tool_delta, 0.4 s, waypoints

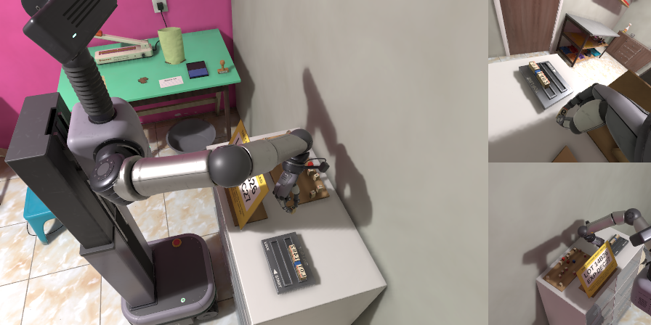R 127 807 506, 32 92 -22, -80 13 -59, 5, tips 13 27 104, 13 51 105, 5 38 53, -8 36 47. Base. Camera 899, -1 76 65, 100 2 0

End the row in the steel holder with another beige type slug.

R550554523483505535495t501507498i501491497m500499501r500500500 B500500500
